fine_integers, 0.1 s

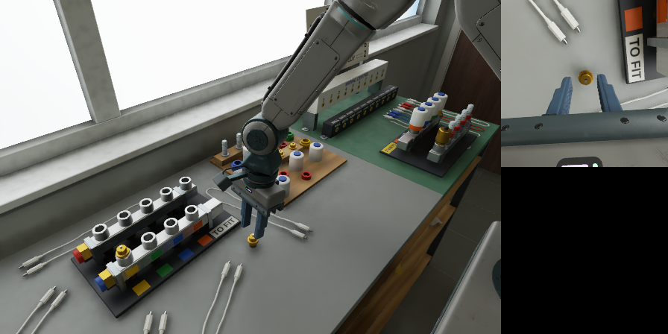R 531 152 65, 1 14 -99, 100 -9 0, 34. Base. Camera 189 502 571, 57 -58 -58, -71 -70 0
53099,15185,6457,-22477,-20576,-1562,3352,0,0,0

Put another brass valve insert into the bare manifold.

53091,15162,5954,-23185,-21236,-147,3352,-8,0,-1
